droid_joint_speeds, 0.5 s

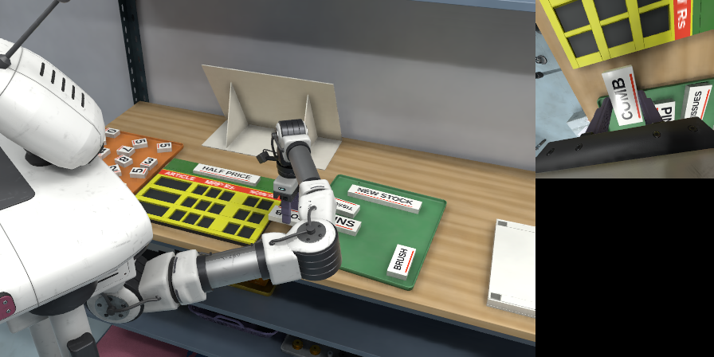R joints 40 100 -83 101 -79 95 -56, 733 103 953, 1 0 -100, 88 48 1, 45. Torso joints 592. Base. Camera -7 -773 1801, 51 67 -55, 79 -61 -1

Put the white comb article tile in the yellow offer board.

[-0.16, 0.06, -0.04, 0.03, 0.06, -0.07, 0.90, 0.68, 0.000, 0.000, 0.000, 0.000]
